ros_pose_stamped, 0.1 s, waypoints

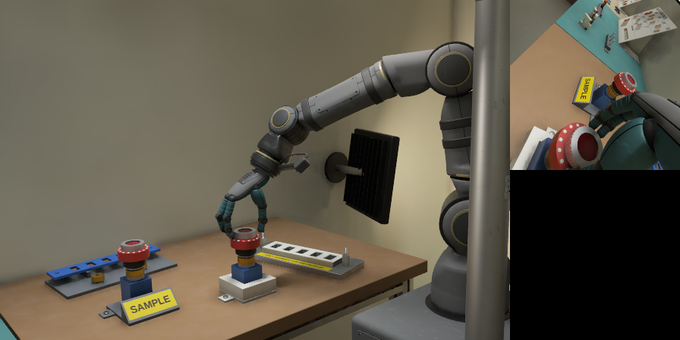R 368 265 127, -1 -2 -100, 32 95 -2, 48, tips 13 9 105, 17 70 105, 3 69 105. Base. Camera -455 858 428, 78 -59 -18, -61 -79 -4
pose: {position: {x: 0.3683, y: 0.2655, z: 0.1274}, orientation: {x: -0.162, y: -0.987, z: 0.010, w: 0.001}}
gripper: {position: 0.0480}
thumb: {thumb_x: 0.0128, thumb_y: 0.0089, thumb_z: 0.1046}
index: {index_x: 0.0175, index_y: 0.0696, index_z: 0.1054}
middle: {middle_x: 0.0030, middle_y: 0.0693, middle_z: 0.1051}
base: {forward: 0.0000, left: 0.0000, turn_left: 0.000}

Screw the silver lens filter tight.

pose: {position: {x: 0.3688, y: 0.2668, z: 0.1285}, orientation: {x: 0.050, y: -0.999, z: 0.002, w: 0.001}}
gripper: {position: 0.0482}
thumb: {thumb_x: 0.0125, thumb_y: 0.0082, thumb_z: 0.1046}
index: {index_x: 0.0184, index_y: 0.0699, index_z: 0.1054}
middle: {middle_x: 0.0031, middle_y: 0.0688, middle_z: 0.1051}
base: {forward: 0.0001, left: 0.0000, turn_left: 0.000}
